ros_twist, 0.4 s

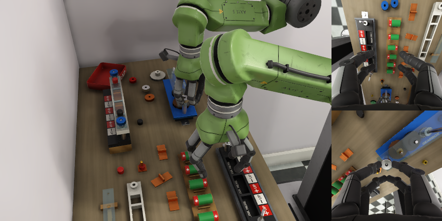R 411 -122 90, 0 0 -100, -58 -81 0, 18, tips 19 -17 146, 18 17 146, -18 6 143, -18 -6 143. L 421 166 151, -1 0 -100, 100 1 -1, 56, tips 18 36 147, 18 -36 147, -18 -36 147, -18 36 147. Base. Camera 587 585 683, -11 -74 -66, -98 17 -3

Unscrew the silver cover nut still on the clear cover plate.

right_twist: {linear: {x: -0.005, y: -0.038, z: 0.000}, angular: {x: -0.01, y: -0.01, z: 2.14}}
right_gripper: {position: 0.003}
right_thumb: {thumb_x: 0.000, thumb_y: 0.000, thumb_z: 0.000}
right_index: {index_x: 0.000, index_y: 0.000, index_z: 0.000}
right_middle: {middle_x: 0.000, middle_y: 0.000, middle_z: 0.000}
right_ring: {ring_x: 0.000, ring_y: 0.000, ring_z: 0.000}
left_twist: {linear: {x: 0.000, y: 0.000, z: 0.000}, angular: {x: 0.00, y: 0.00, z: 0.00}}
left_gripper: {position: 0.056}
left_thumb: {thumb_x: 0.000, thumb_y: 0.000, thumb_z: 0.000}
left_index: {index_x: 0.000, index_y: 0.000, index_z: 0.000}
left_middle: {middle_x: 0.000, middle_y: 0.000, middle_z: 0.000}
left_ring: {ring_x: 0.000, ring_y: 0.000, ring_z: 0.000}
cmd_vel: {linear: {x: 0.000, y: 0.000}, angular: {z: 0.000}}
